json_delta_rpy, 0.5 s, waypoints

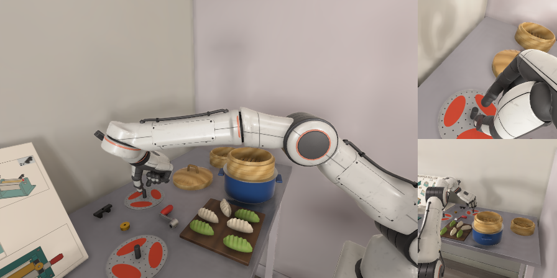R 759 304 66, 36 5 -93, 24 -97 4, 7, tips 21 46 177, 22 86 178, 8 62 106, -14 57 94, -30 55 85. Base. Camera 165 603 428, 65 -70 -29, -73 -68 0

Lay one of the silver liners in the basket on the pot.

{"arm": {"position": {"x": 16.4, "y": -4.3, "z": -30.5}, "rotation": {"roll": 0.6, "pitch": -0.4, "yaw": -0.5}, "grip": 0.06, "thumb": {"thumb_x": 0.1, "thumb_y": -0.7, "thumb_z": 0.0}, "index": {"index_x": -0.5, "index_y": 1.4, "index_z": 0.3}, "middle": {"middle_x": -0.1, "middle_y": -0.2, "middle_z": -0.1}, "ring": {"ring_x": -0.1, "ring_y": -0.5, "ring_z": 0.0}, "little": {"little_x": 0.0, "little_y": -0.7, "little_z": -0.2}}, "base": {"forward": -0.2, "left": 0.0, "turn_left": 0.0}}
